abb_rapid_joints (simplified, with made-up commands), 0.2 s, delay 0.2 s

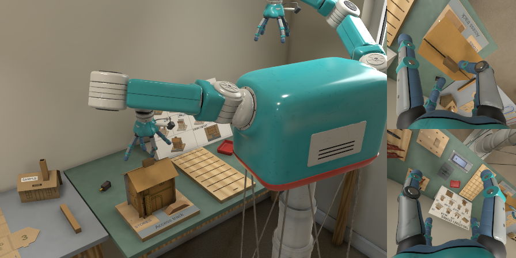R joints 105 46 -57 81 109 -116 -24, 445 -150 539, 0 0 -100, 0 100 0, 126, tips 0 -73 123, 72 0 123, 0 72 123, -72 0 123. L joints 102 108 -120 133 -89 66 -129, 285 438 246, -1 0 -100, -98 -22 1, 38, tips 0 26 123, 86 0 117, 0 -26 123, -84 0 118. Torso joints 537. Base. Camera -817 717 931, 82 -33 -47, -39 -92 -2
T_ROB_R: MoveAbsJ [104.9,45.6,-56.8,81.1,108.8,-116.0,-24.5], v10, fine, tool0;
T_ROB_R: g_MoveTo 126.1;
T_ROB_R: Set_thumb [0.0,-72.6,123.2];
T_ROB_R: Set_index [72.4,0.0,123.3];
T_ROB_R: Set_middle [0.0,72.4,123.3];
T_ROB_R: Set_ring [-72.4,0.0,123.3];
T_ROB_L: MoveAbsJ [102.1,108.4,-120.3,132.6,-89.2,65.8,-129.0], v10, fine, tool0;
T_ROB_L: g_MoveTo 38.3;
T_ROB_L: Set_thumb [0.0,25.8,123.2];
T_ROB_L: Set_index [86.3,0.0,116.7];
T_ROB_L: Set_middle [0.0,-25.9,122.8];
T_ROB_L: Set_ring [-84.4,0.0,117.6];
Set_torso [536.7];
Set_base [0.0,0.0,0.0];

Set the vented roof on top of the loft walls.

T_ROB_R: Set_middle [0.0,72.3,123.3];
T_ROB_R: Set_ring [-72.3,0.0,123.3];
T_ROB_L: MoveAbsJ [107.7,112.9,-112.5,134.7,-81.2,77.2,-129.9], v200, fine, tool0;
T_ROB_L: g_MoveTo 53.3;
T_ROB_L: Set_thumb [0.0,33.7,123.1];
T_ROB_L: Set_index [95.5,0.0,109.4];
T_ROB_L: Set_middle [0.0,-33.4,122.8];
T_ROB_L: Set_ring [-95.6,0.0,109.1];
Set_base [0.1,0.0,0.0];
